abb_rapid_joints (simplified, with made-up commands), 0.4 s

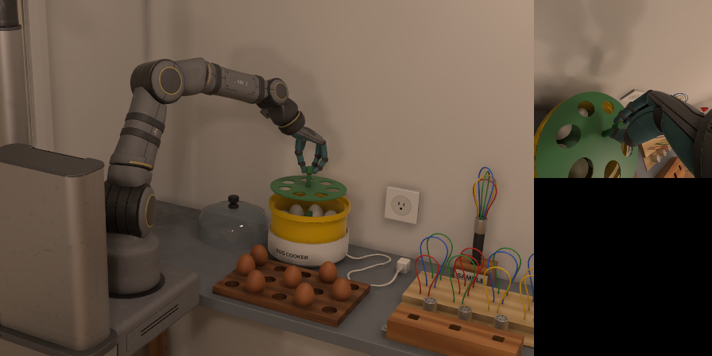R joints -16 28 -37 86 -6 40 38, 571 -160 1063, 0 0 -100, 67 -74 0, 9, tips 13 26 104, 18 47 106, 3 49 105. Torso joints 576. Base. Camera -1160 -934 1701, 84 43 -33, 47 -88 3
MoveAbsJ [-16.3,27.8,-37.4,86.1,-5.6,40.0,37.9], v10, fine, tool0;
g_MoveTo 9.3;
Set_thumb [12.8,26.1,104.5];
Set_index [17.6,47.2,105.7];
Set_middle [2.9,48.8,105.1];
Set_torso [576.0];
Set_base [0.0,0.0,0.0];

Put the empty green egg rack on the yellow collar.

MoveAbsJ [-16.0,29.2,-37.2,87.2,-5.4,37.2,38.6], v40, fine, tool0;
g_MoveTo 0.1;
Set_thumb [16.0,46.6,97.3];
Set_index [16.7,33.4,100.0];
Set_middle [3.5,42.7,102.2];
